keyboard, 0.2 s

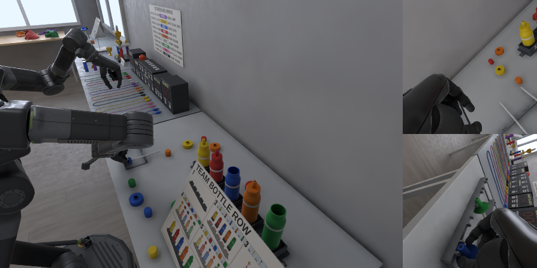R -363 698 827, 44 86 25, -49 0 87, 10, tips 15 29 125, 16 65 125, 6 43 74, -10 40 66, -21 39 60. L -391 381 965, 0 100 0, -95 0 -32, 8, tips 15 -30 125, 15 -63 126, 6 -43 75, -10 -40 66, -22 -39 59. Base. Camera 732, -1 56 83, 100 1 0

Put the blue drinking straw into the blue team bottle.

R> x8 thumb 0 4 0 index 0 -4 0
